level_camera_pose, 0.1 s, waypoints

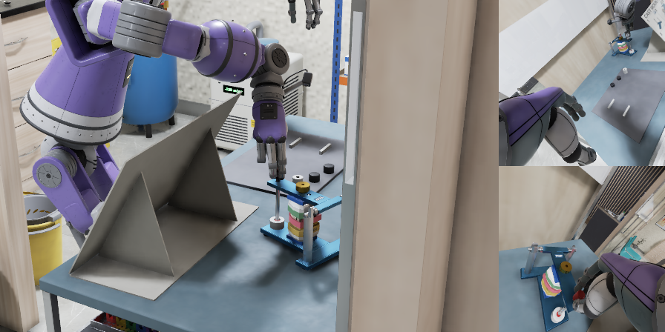R 54 655 1480, 4 100 -3, -5 -2 -100, 9, tips 15 34 124, 24 59 126, 7 57 125, -10 42 60. L 139 505 2126, 0 100 0, -58 0 81, 58, tips 14 -10 124, 23 -83 126, 6 -83 125, -10 -40 66. Base. Camera 798, 0 40 92, 100 0 0
R514664620504600497495498400009t500500500i500500500m500500500r500500500 L535626782500600500442500581058t500500500i500500500m500500500r500500500 B500500500

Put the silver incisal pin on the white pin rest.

R514664620504600497495498400000t501505499i499497499m500499500r500501498 L535626782500600500442500582059i500499500m500500501r500499499
